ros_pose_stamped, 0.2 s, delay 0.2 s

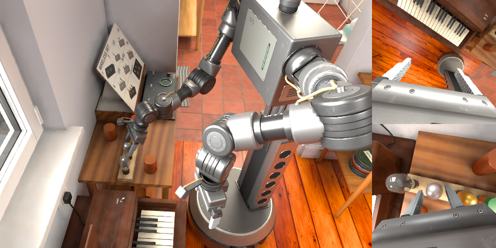R 607 -63 860, 42 5 -91, 12 -99 0, 53. L 451 446 1168, 0 0 -100, 0 -100 0, 110. Base. Camera 670 821 1941, -24 -65 -73, -96 28 6
right_pose: {position: {x: 0.6073, y: -0.0633, z: 0.8598}, orientation: {x: -0.975, y: -0.059, z: -0.214, w: 0.013}}
right_gripper: {position: 0.0534}
left_pose: {position: {x: 0.4506, y: 0.4458, z: 1.1685}, orientation: {x: 1.000, y: 0.000, z: 0.000, w: 0.000}}
left_gripper: {position: 0.1100}
base: {forward: 0.0000, left: 0.0000, turn_left: 0.000}

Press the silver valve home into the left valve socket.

right_pose: {position: {x: 0.6184, y: -0.0620, z: 0.8349}, orientation: {x: -0.976, y: -0.064, z: -0.208, w: 0.012}}
left_pose: {position: {x: 0.4502, y: 0.4455, z: 1.1688}, orientation: {x: 1.000, y: 0.000, z: 0.000, w: 0.000}}
